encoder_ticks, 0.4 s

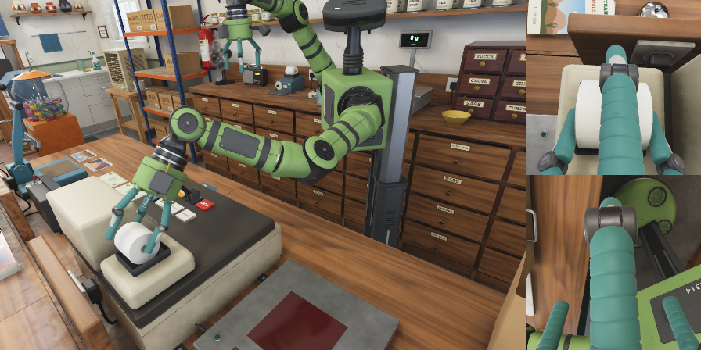R joints 152 -6 -127 53 -19 104 -134, 413 28 1321, 0 0 -100, 0 -100 0, 102. L joints 76 54 -38 59 -147 83 -116, 620 613 1134, 48 50 -72, 87 -35 35, 66. Torso joints 745. Camera 370 1058 1472, 1 -89 -46, -100 3 -8
3781,1976,602,2656,1836,3228,526,102,2913,2661,1612,2725,372,2990,731,66,745

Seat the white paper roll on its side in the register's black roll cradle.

3781,1975,601,2654,1835,3229,526,102,2904,2663,1612,2730,374,2986,736,56,745
